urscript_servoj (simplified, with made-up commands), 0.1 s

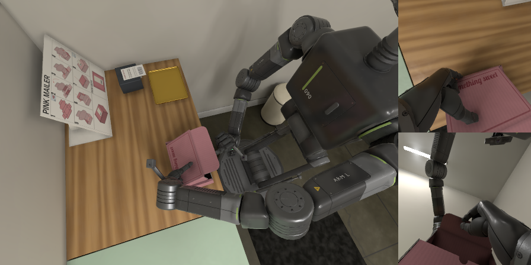R joints 17 18 -70 76 -138 -80 142, 388 13 953, 88 38 27, -29 -1 96, 0, tips 15 50 123, 16 70 129, 6 44 69, -10 40 60, -21 40 54. L joints 86 10 -119 43 136 -66 40, 530 29 909, -67 -48 -57, -64 -1 77, 68, tips 16 7 123, 16 -108 123, 6 -43 74, -10 -40 66, -21 -39 60. Torso joints 358. Base. Camera 561 227 1665, -17 -40 -90, -96 29 6
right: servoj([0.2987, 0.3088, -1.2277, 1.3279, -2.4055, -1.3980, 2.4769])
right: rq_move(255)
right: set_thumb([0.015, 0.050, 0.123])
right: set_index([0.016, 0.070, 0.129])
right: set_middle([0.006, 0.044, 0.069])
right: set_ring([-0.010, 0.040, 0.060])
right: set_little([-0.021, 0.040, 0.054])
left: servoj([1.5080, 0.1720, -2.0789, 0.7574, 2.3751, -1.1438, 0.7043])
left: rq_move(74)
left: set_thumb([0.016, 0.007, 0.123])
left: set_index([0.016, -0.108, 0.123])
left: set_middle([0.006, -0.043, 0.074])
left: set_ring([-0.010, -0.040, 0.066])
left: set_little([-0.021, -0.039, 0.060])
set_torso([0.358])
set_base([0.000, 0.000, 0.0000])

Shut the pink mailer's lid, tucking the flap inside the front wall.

right: servoj([0.3262, 0.2717, -1.2274, 1.2178, -2.3982, -1.4291, 2.5201])
right: set_thumb([0.015, 0.053, 0.121])
right: set_index([0.018, 0.044, 0.123])
right: set_middle([0.007, 0.044, 0.069])
right: set_ring([-0.010, 0.041, 0.060])
right: set_little([-0.020, 0.040, 0.054])
left: servoj([1.5046, 0.1754, -2.0822, 0.7847, 2.3776, -1.1492, 0.7159])
left: rq_move(110)
left: set_thumb([0.015, 0.006, 0.123])
left: set_index([0.014, -0.084, 0.128])
